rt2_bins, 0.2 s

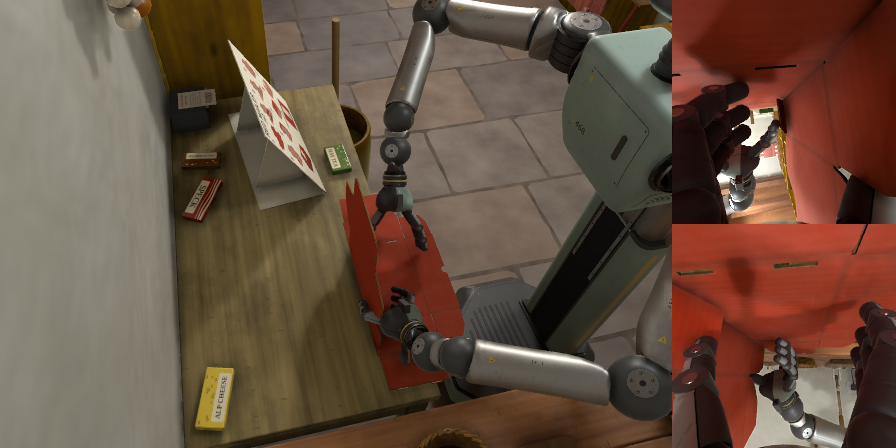R 518 -61 891, 15 66 -73, -99 12 -9, 126, tips 0 -74 145, 23 74 146, 0 74 146, -23 74 146. L 593 88 882, 16 -82 -54, 98 7 19, 64, tips 0 42 145, 23 -39 146, 0 -40 146, -23 -40 146. Base. Camera 838 643 1961, -14 -59 -79, -97 23 1

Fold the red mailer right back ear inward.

0 128 128 128 128 128 128 0 128 127 128 128 128 128 128 128 128 128 128 128 128 128 128 128 128 128 130 128 128 128 128 128 128 128 128 128 128 128 128 128 128 128
